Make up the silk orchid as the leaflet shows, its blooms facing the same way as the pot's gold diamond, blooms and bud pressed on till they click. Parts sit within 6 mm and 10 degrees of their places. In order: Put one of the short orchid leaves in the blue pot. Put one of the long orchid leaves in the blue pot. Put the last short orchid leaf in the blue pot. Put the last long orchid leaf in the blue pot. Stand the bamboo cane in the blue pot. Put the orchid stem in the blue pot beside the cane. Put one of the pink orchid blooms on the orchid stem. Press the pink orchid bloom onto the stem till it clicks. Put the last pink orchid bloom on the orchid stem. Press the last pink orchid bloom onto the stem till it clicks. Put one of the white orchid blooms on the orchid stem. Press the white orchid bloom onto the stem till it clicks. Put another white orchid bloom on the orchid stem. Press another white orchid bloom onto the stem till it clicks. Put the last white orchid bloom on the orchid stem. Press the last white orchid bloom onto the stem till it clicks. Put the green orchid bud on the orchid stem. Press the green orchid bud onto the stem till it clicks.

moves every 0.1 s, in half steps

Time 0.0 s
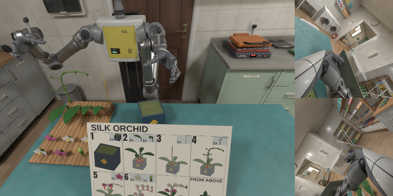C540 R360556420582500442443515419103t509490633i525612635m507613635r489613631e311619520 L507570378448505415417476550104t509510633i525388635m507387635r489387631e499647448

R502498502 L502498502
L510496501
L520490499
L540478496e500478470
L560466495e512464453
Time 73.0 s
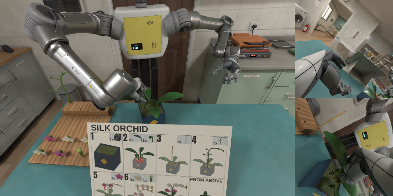C540 R490609380547587515483493598000t517540634i518562635m507549568r489546560e409527388 L584600407413526459457500590061t512488634i525410635m506411635r489456571e634573537

R497510503t507520492
R497512503t507521492
R497510503t507521492
R499510503t507521492
R498510501t507520492
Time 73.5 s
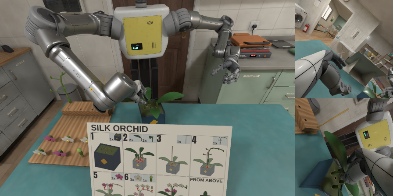C540 R490612381547587515483493598000t517540634i518563635m507549568r489546560e409529387 L584599407413526459457500590061t512488634i525410635m506411635r489456571e634573537

R498510501t507520492
R496510501t507520492
R497510503t507521492
R499510503t507521492
R499510503t507520492
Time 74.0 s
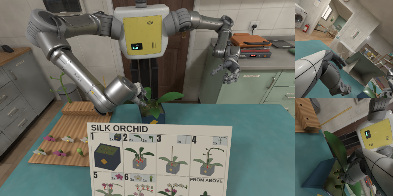C540 R490615381547587515483493598000t517540634i518563635m507549568r489546560e410531387 L584599407413526459457500590061t512488634i525410635m506411635r489456571e634573537

R498510501t507520492
R499510503t507520492
R497510503t507520492
R497510503t507520492
R498510501t507520492
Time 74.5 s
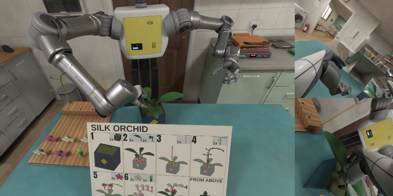C540 R490619381547587515483493598000t517540634i518562635m507549568r489546560e410533386 L584599407413526459457500590061t512488634i525410635m506411635r489456571e634573537

R499510503t507520492
R499510503t507520492
R497508503t507520492
R496506501t507520492
Rt507520492
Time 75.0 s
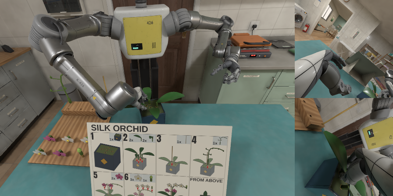C540 R489621381547587515483493598000t517540634i518562635m507549568r489546560e410535386 L584599407413526459457500590061t512488634i525410635m506411635r489456571e634573537

R499500503t507520492
Rt507520492
Rt507520492
Rt504510497i501489496
Rt500500501i500499500
Rt500499500i500501500
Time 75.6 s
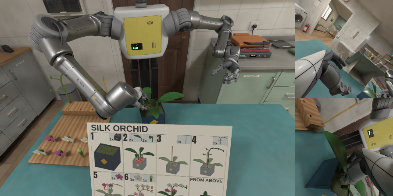C540 R489621381547587515483493598001t516538635i518564636m507549568r489546560e410535386 L584599407413526459457500590061t512488634i525410635m506411635r489456571e634573537

hold
Rt500500499i500501500
Rt500499500i500501500
Rt499495500i499504500m500500501r500500501
Rt499493500i499505500m500500502r500498505
Rt499493500m500498507r500497507
Rt499494500i499501500m500499505r500497507
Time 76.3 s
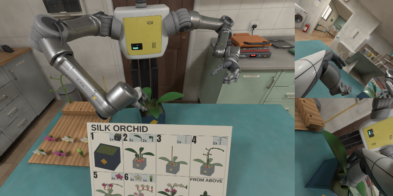C540 R490621381547587515483493598010t516532634i517569636m507548570r489544564e410535386 L584599407413526459457500590061t512488634i525410635m506411635r489456571e634573537

Rt499498500m499499507r500499506
Rm499500506r500500504
R499494503m500500506
R501484504m500500502r500500501
R501468504t500502500m500500502r500500501
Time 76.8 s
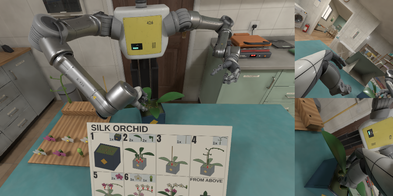C540 R490620381547587514483493598011t515530634i517569636m507547579r489543571e410535386 L584599407413526459457500590061t512488634i525410635m506411635r489456571e634573537

R499450504500498500500
R487442504501494497500m500500501e494464508
R472442505504488492500
R451448505505482490500
R433458508507478487500
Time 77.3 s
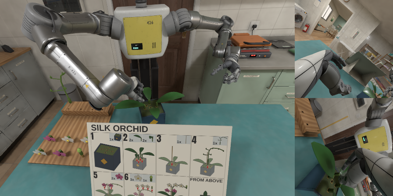C540 R485606382550585520475492597009t516532634i517569636m507547580r489543571e406527389 L584600407413526459457500590061t512488634i525410635m506411635r489456571e634572537

R419472511508476485500
R411486516508474485500
R405498519508472485500e453508517
R405508524508472485500e454508519
R406518528508472485500
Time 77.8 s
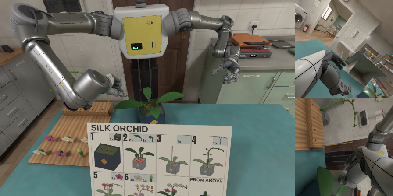C540 R463602386555575537453492588009t516532634i517569636m507547580r489543571e392528394 L584599407413526459457500590061t512488634i525410635m506411635r489456571e634572537

R407526531508472485500
R412532534508470485500
R417538537508470485500
R427542540508470487500e476524510
R436546543508472487500e482522508
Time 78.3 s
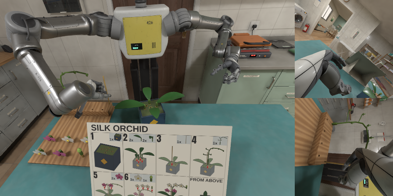C540 R443609394554565553433494574009t516532634i517569636m507547580r489543571e381534399 L584599407413526459457500590061t512488634i525410635m506411635r489456571e634572536

R454542542506472486500
R472536538507476487500
R486524528504482492500
R495516518503488495500
R499506511
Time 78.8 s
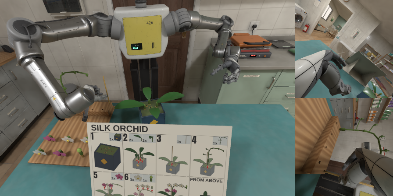C540 R434618404548556567419499559009t516532634i517569636m507547580r489543571e379539399 L584599407413526459457500590061t512488634i525410635m506411635r489456571e634572536

hold
R499500503500498500500
hold
hold
R504504505
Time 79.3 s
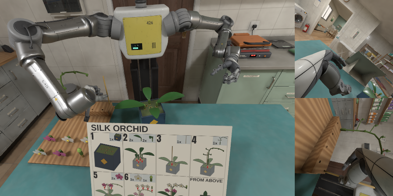C540 R434619404547556568418499557009t516532634i517569636m507547580r489543571e379539399 L584599407413526459457500590061t512488634i525410635m506411635r489456571e634572536

R507512508
R511518513497500499500
R512522517
R509520516
R506514511
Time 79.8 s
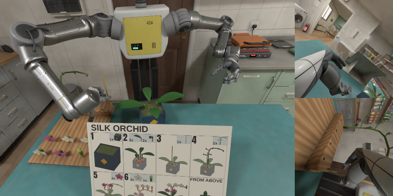C540 R437623407547556568418500557009t516532634i517569636m507547580r489543571e380542398 L584599407413526459457500590061t512488634i525410635m506411635r489456571e634572536

R502506508
hold
hold
hold
Rt500502500i500496500
Rt500504500i500495500
